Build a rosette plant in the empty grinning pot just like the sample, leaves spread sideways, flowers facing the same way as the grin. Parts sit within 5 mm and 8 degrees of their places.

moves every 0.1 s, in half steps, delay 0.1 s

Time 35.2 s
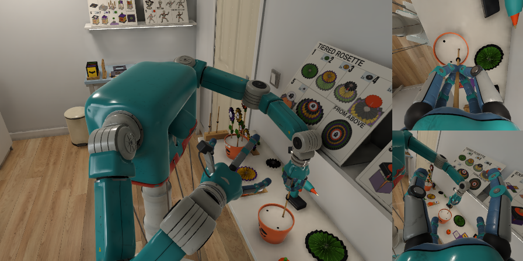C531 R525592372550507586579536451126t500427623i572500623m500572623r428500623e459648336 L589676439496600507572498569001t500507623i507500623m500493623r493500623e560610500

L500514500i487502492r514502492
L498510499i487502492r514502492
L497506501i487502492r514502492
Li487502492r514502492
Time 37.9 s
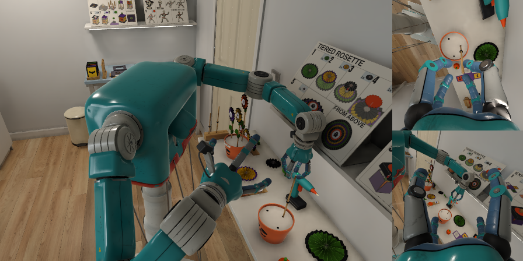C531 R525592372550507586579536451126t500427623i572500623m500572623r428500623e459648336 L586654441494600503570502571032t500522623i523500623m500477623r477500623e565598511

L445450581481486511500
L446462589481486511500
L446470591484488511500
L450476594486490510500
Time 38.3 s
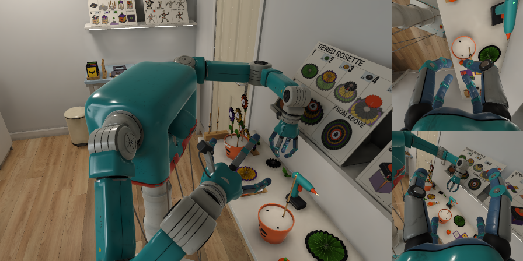C531 R525592372550507586579536451126t500427623i572500623m500572623r428500623e459648336 L577644455489599490563514576032t500523623i523500623m500477623r477500623e568597531

L452482597489490510500
L454484598490490508500
L457486601491492506500
L460488600493494507500
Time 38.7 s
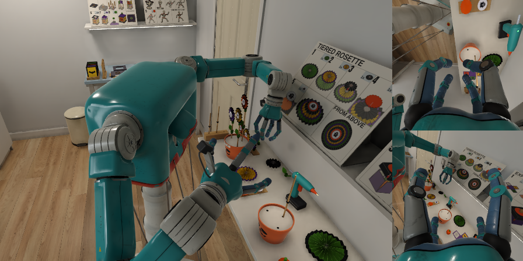C531 R525592372550507586579536451126t500427623i572500623m500572623r428500623e459648336 L566640478484597479555526579032t500523623i523500623m500477623r477500623e560597564

L462490599496496507500
L463492602498496506500
L466494602500496504500
L466496602500496504500
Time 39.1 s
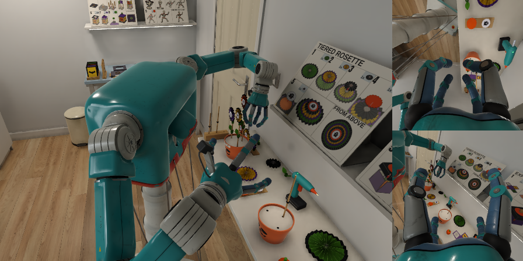C531 R525592372550507586579536451126t500427623i572500623m500572623r428500623e459648336 L559638497482595476552530580032t500523623i523500623m500477623r477500623e550594580

L469498601501496503500
L469498604
L471500605503498502500
L472502603504498500500
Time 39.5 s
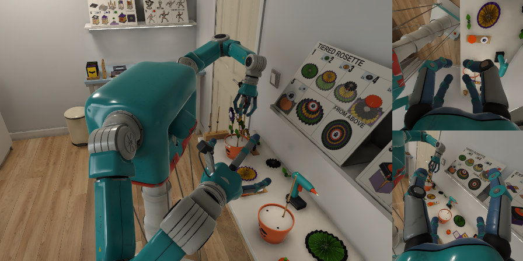C531 R525592372550507586579536451126t500427623i572500623m500572623r428500623e459648336 L552638519481595475549531581032t500523623i523500623m500477623r477500623e529584597

L474502604506500502500
L475504605507500500500
L478506605508500498500
L478508605508500498500
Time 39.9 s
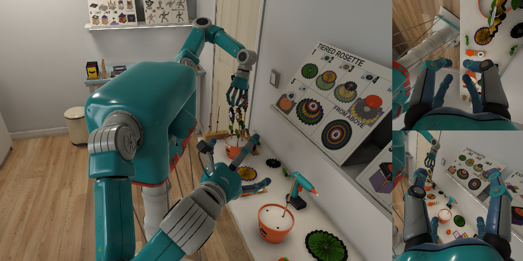C531 R525592372550507586579536451126t500427623i572500623m500572623r428500623e459648336 L546640545481596479548528583032t500523623i523500623m500477623r477500623e502563600

L479510603510500499500
L481512604511500498500
L481516604512502496500
L482518602513502494500e467482488
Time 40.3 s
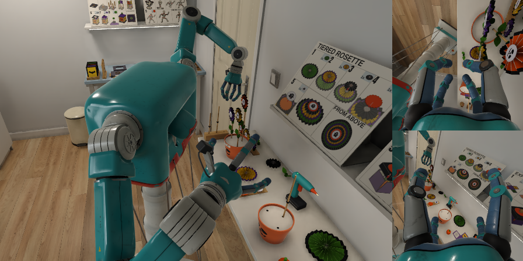C531 R525592372550507586579536451126t500427623i572500623m500572623r428500623e459648336 L542643567482597485548521585032t500523623i523500623m500477623r477500623e491554596

L483520601515500495500e475488494
L483522601516500494500e483490494
L485528602516502494500
L486534600517502492500
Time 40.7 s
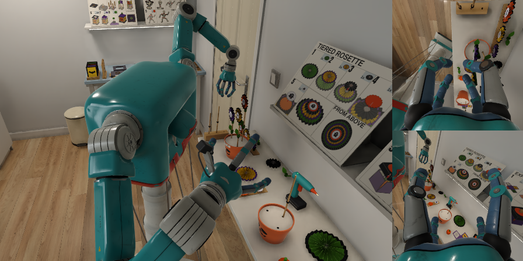C531 R525592372550507586579536451126t500427623i572500623m500572623r428500623e459648337 L539647586486599494549512586032t500523623i523500623m500477623r477500623e487552595

L487542594519502493500
L489552588519502493500
L490562572515500491500
L493566555513500491500
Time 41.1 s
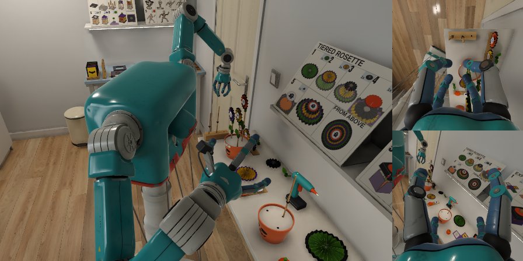C531 R525592372550507586579536451126t500427623i572500623m500572623r428500623e459648337 L536658609492599508551497586032t500523623i523500623m500477623r477500623e491554596

L496556533
L498540518504500498500
L498520506504500498500
hold
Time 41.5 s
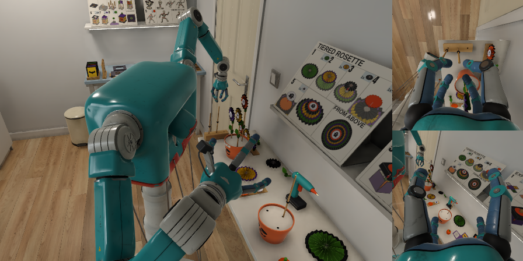C531 R525592372550507586579536451126t500427623i572500623m500572623r428500623e459648337 L535670616495599513550491586032t500523623i523500623m500477623r477500623e495558599

hold
hold
hold
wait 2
L503516499501500503500t500499500i497500499m500503499r503500499
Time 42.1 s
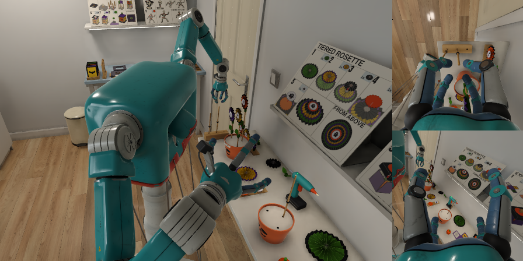C531 R525592372550507586579536451126t500427623i572500623m500572623r428500623e459648337 L535670616496599514550491586032t500523623i523500623m500477623r477500623e496558599

L507536500501500506500t500495498i491500497m500509497r509500497
L506548499501500506500t500499500i497500499m500503499r502500499
L503552499t500496499i494500498m500506498r506500498
L498552499t500501501i500500501m500499501r500500501
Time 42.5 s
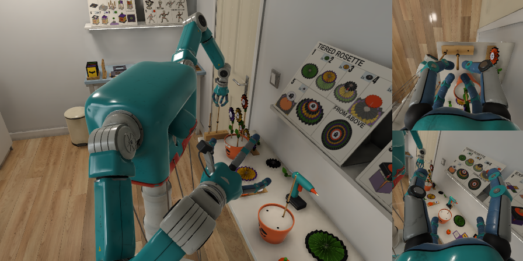C531 R525592372550507586579536451126t500427623i572500623m500572623r428500623e459648337 L536679615492599514551492586024t500520622i517500622m500483622r482500622e501565601

L497552501t500497499i495500499m500505499r505500499
L499552502t500501501i504500502m500496502r497500502
L497552501i504500501r496500501
L497544501
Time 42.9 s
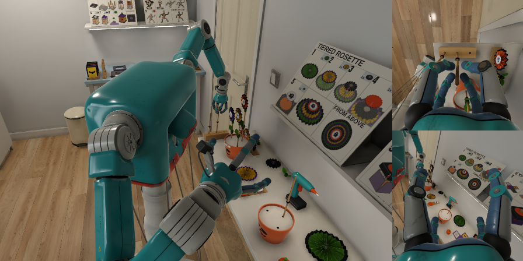C531 R525592372550507586579536451126t500427623i572500623m500572623r428500623e459648337 L536690616492599514551492586022t500519622i517500622m500483622r483500622e505572603

L497532501
L497516501
L500504500
hold
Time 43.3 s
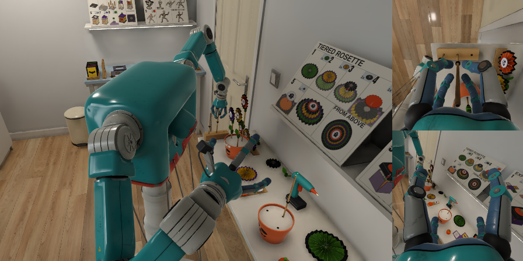C531 R525592372550507586579536451126t500427623i572500623m500572623r428500623e459648337 L536696616492599514551491586026t500520623i520500623m500480623r480500623e508577604

hold
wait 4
L498504499t500495500i495500500m500506500r505500500
L497512501
L497514501t500495500i495500500m500506500
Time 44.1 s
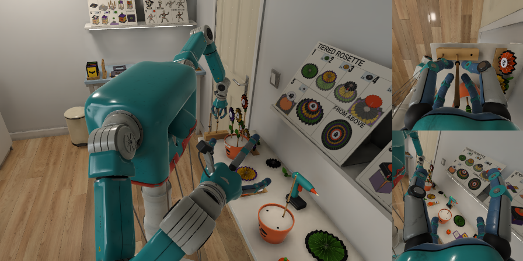C531 R525592372550507586579536451126t500427623i572500623m500572623r428500623e459648337 L536697615493599514551491586020t500516623i517500623m500483624r483500623e509579605

L500510500t500495500i495500500m500506499r505500500
L498506499t500495500i495500500m500506499r505500500
L497502501t500495500i495500500m500506500r505500500
L499500502t500495500i495500500m500505500r505500500
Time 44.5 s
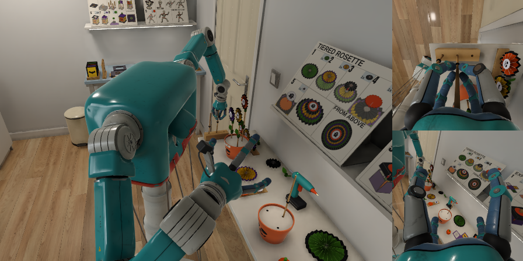C531 R525592372550507586579536451126t500427623i572500623m500572623r428500623e459648337 L536699615493599514551491586009t500511623i512500623m500489623r487500623e509580605

L499500502t500495500i495500500m500505500r505500500
L500500500t500495500i494500500m500506500r505500500
Lt500500499i494500499m500501499r506500499
Lt500496498i496500498m500505497r504500498
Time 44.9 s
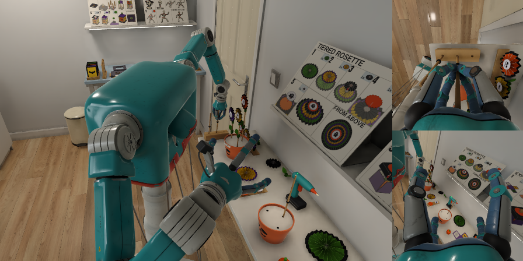C531 R525592372550507586579536451126t500427623i572500623m500572623r428500623e459648337 L536699615493599514551491586003t500509624i508500624m500492624r492500624e510580605

Lt500492496i492500495m500510494r509500495
Lt500489494i487500491m500515491r513500491
Li486500491m500516491r514500491
Lt500490494i487500492m500515491r513500492
hold
L498496499
L500484500
L500470500
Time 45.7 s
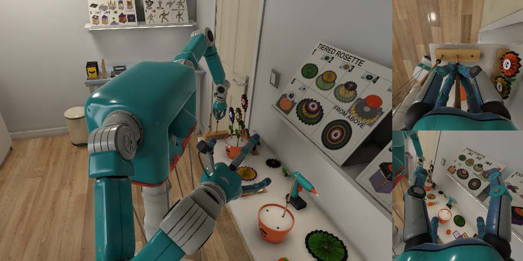C531 R525592372550507586579536451126t500427623i572500623m500572623r428500623e459648337 L535699615492599514551491586001t500507623i507500623m500493623r493500623e509580605

L500458500
L500456500
L500462500
L500470500
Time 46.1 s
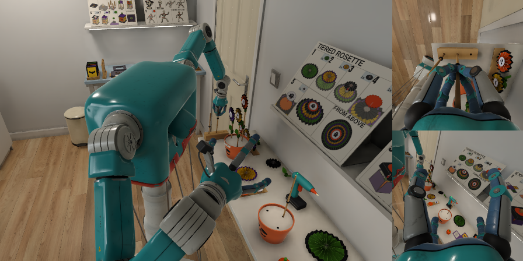C531 R525592372550507586579536451126t500427623i572500623m500572623r428500623e459648337 L536691616493599514551491586001t500507623i507500623m500493623r493500623e506573604

L500482500
hold
hold
L499484494498508503500
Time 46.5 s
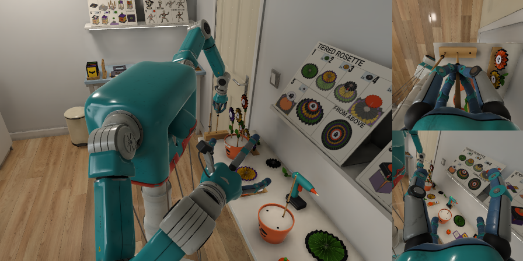C531 R525592372550507586579536451126t500427623i572500623m500572623r428500623e459648337 L536688615493599514551491586001t500507623i507500623m500493623r493500623e505571603

L499464487497516505500
L497442475495524508500
L498428463492528512500e467462488
L500418452491530513500
